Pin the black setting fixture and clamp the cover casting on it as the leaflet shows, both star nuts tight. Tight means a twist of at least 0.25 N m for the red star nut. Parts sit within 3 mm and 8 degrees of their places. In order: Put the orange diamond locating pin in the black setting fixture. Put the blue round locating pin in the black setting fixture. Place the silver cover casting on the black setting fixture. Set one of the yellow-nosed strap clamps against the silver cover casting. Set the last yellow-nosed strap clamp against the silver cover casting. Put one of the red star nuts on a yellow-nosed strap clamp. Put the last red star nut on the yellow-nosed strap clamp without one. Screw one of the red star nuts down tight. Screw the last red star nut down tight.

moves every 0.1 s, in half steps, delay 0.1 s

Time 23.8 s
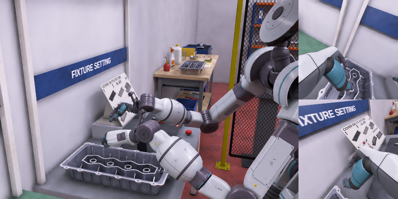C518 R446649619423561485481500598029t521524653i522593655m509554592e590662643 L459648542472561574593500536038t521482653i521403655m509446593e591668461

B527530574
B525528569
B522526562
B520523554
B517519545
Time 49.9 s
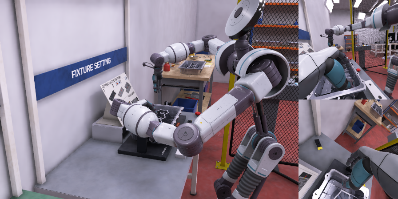C518 R518647772495596471528529591054t521518654i533600656m509586651e619558793 L508648631563575522478544413051t521478653i534407655m509407654e547633524

Rt501476499i493524497m500475447
Rt500482497i493516496m501490466
Rm501499486
Rm501500496
hold
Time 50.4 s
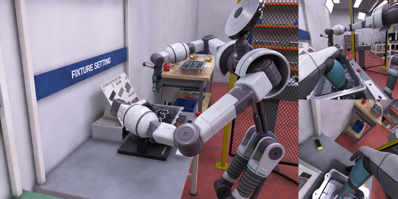C518 R518647772495596471528529591084t521487652i522629653m508555595e619558793 L508648631563575522478544413051t521478653i534407655m509407654e547633524

R495500503500496500500t500502501i499491502
R486504512502484498500t500506502i499487502
R477508518505474497500t500509501i500486501
R470510523507466497500t500511501i500488500
R466508525506462499500t500511500i500490500
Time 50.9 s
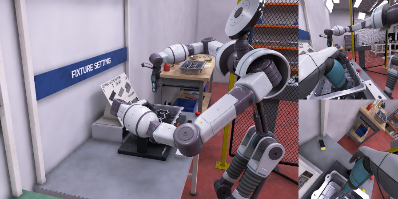C518 R514648775501596472516527595071t522494654i521615655m509555594e618563793 L508648631563575522478544413051t521478653i534407655m509407654e547633524

R466508525506462499500t500510500i500490500
R468508523506462499500t500511500i500489500
R468510523506462499500t500511500i500489500
R468508523506462499500t500510500i500495500
R468510523508462499500t500510500i500495500
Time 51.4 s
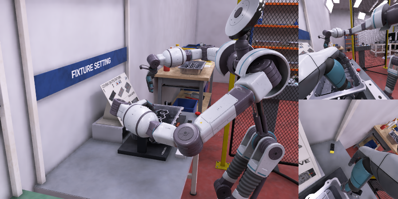C518 R506651782512597479482523596046t522510654i521599655m509555594e617576793 L508647631563575522478544413051t521478653i534407655m509407654e547633524

R468508523508462499500t500510500i500496500
R470508523506462499500t500500499m500500499
R470508523506462499500t500498500i500499500
R470510523506462501500t499500500i500499500
R470510523506462501500t500505500
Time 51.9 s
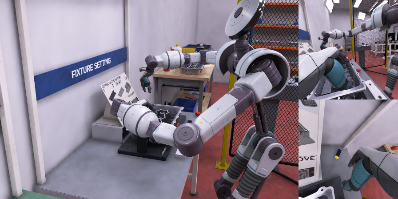C518 R498653789520598491450518584038t521516653i521594655m509555593e615584792 L508648631563575522478544413051t521478653i534407655m509407654e547633524

R470510523506462501500
R470510521506462501500t501505499i501495499m500500499
R470510523508462501500t500501500i500501500m499500500
R470512523508462501500i500501500
R472514524506462501500m500500501
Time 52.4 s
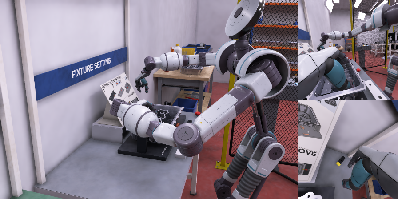C518 R490656796521598504423514562031t522522653i522593654m508555592e614588791 L508648631563575522478544413051t521478653i534407655m509407654e547633524

R472514524506460501500
R471512526506460503500t500501500
R471512526506462503500
R474514524503462505500
R474516524503462505500
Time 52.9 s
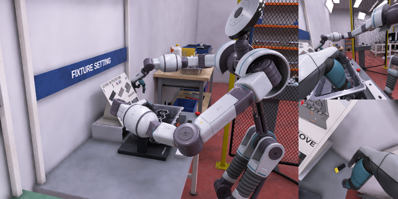C518 R482659803517597516406511531032t521522653i522594655m509555593e612592790 L508647631563575522478544413051t521478653i534407655m509407654e547633524

R476516524505462505500
R476518524505462505500
R476518524505462505500
R478518523503462505500
R480518521503462505500
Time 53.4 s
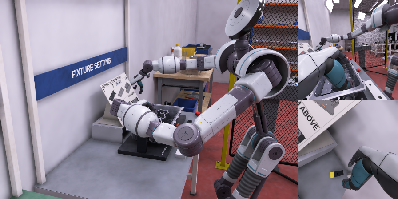C518 R475664809507597525400508496032t521522653i522594655m509555593e610597789 L508648631563575522478544413051t521478653i534407655m509407654e547633524

R482520521503462505500
R485522518503462505500
R489524516503462507500
R494526513503462507500
R500530510503462505500
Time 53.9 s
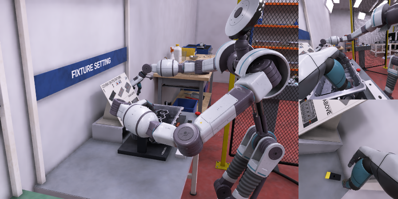C518 R471670814492596527408504462032t521522653i522594655m509555593e606604786 L508648631563575522478544413051t521478653i534407655m509407654e547633524

R510536504503462505500
R512546502501466504500
R510564504501476504500
R501570506500484502500
R497560506
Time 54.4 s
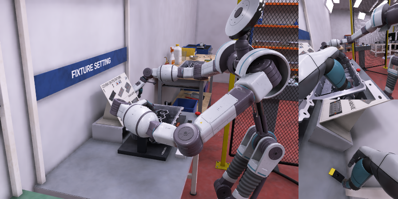C518 R472683815480595525423501437032t521522653i522594655m509555593e604613782 L508647631563575522478544413051t521478653i534407655m509407654e547633524

R495538503
R498518502
Re500494502
R502498500502500500500
hold
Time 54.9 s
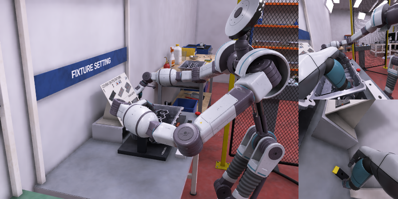C518 R472690816480595524424501435032t521522653i522594655m509555593e600618779 L508647631563575522478544413051t521478653i534407655m509407654e547633524

hold
hold
hold
R500502500
hold
hold
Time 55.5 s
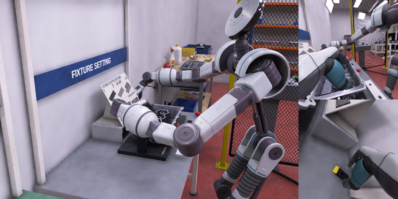C518 R472690816480595525424501435032t521522653i522594655m509555593e601618780 L508648631563575522478544413051t521478653i534407655m509407654e547633524

hold
R496512499t500503500i500498500
R494524499t500502500
R492534499500502500500t500506499i500494499m500500498
R490534500500502500500t500502500i500498500m499500500
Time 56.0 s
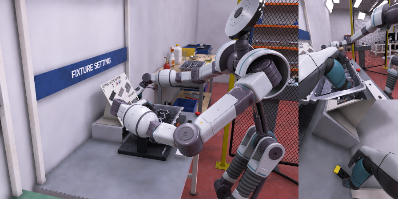C518 R471693816480595524424501435029t521524653i522592655m509555593e599619778 L508648631563575522478544413051t521478653i534407655m509407654e547633524

R491536503t500503500i500497500
R491532505t501507499i501493499m500500497
R491528503t500501500i500499500m500500501
R493524503t500498500i500502500
R496514501t499495501m500500502
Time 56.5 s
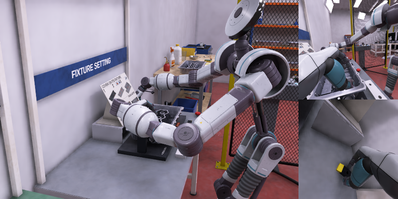C518 R469702817480595524424501435021t522529653i522587654m508554591e594624774 L508648631563575522478544413051t521478653i534407655m509407654e547633524

hold
hold
Ri499502501
Rt500503500i499501501
Rt500507500i500497501
Rt500506500i501495500
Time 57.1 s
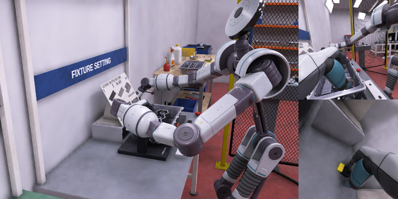C518 R468703817480595524424501436026t521525653i522590655m508554593e592625773 L508648631563575522478544413051t521478653i534407655m509407654e547633524

Rt500505500i501494500
Rt500504500i501493500
Rt500504500i501494500
Rt500499500i501493500
Ri501492500
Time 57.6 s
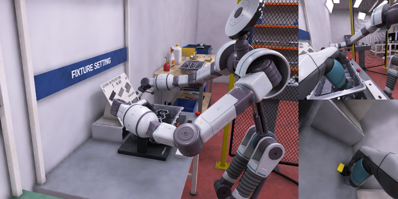C518 R468702817480595524424500436016t522533654i523585655m508554592e592625773 L508648631563575522478544413051t521478653i534407655m509407654e547633524

hold
Rt500505499i501494498
Rt501511498i502490497m500500497
Rt501516496i502486495m500499496
Ri502485496m500500496
